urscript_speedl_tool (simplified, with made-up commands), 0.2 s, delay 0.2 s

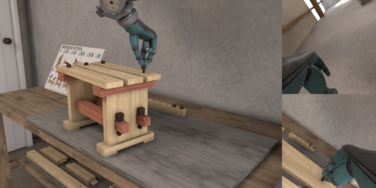R 7 132 856, 6 100 -3, 76 -3 64, 0, tips 15 42 124, 25 48 125, 6 49 124, -10 42 59. L 82 -565 1270, 70 0 72, -63 47 62, 22, tips 16 -21 124, 15 -72 125, 7 -43 74, -10 -40 66. Base. Camera 422, 0 27 96, 100 0 0

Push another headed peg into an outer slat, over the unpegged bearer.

right: speedl(in_tool([-0.001, 0.002, 0.004, 0.00, 0.00, 0.00]), a=5)
right: rq_move(255)
right: set_thumb([0.000, 0.000, 0.000])
right: set_index([0.000, 0.000, 0.000])
right: set_middle([0.000, 0.000, 0.000])
right: set_ring([0.000, 0.004, -0.006])
left: speedl(in_tool([0.000, 0.000, 0.000, 0.00, 0.00, 0.00]), a=5)
left: rq_move(197)
left: set_thumb([0.000, 0.000, 0.000])
left: set_index([0.000, 0.000, 0.000])
left: set_middle([0.000, 0.000, 0.000])
left: set_ring([0.000, 0.000, 0.000])
set_base([0.000, 0.000, 0.00])
